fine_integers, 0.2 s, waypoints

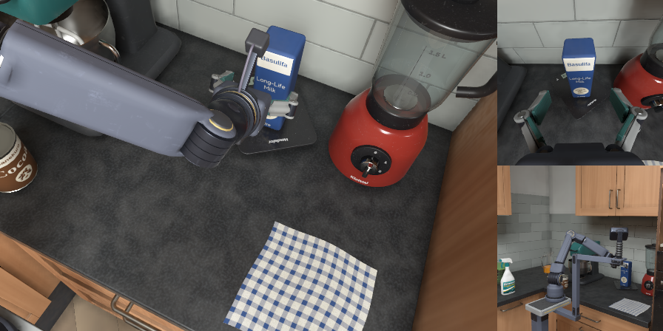R 622 -187 1149, 87 6 -48, 6 -100 0, 96. Camera 204 -325 1595, 52 18 -84, 42 -91 7
62160,-18661,114875,-26735,-827,-15786,9600

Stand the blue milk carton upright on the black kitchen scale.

done
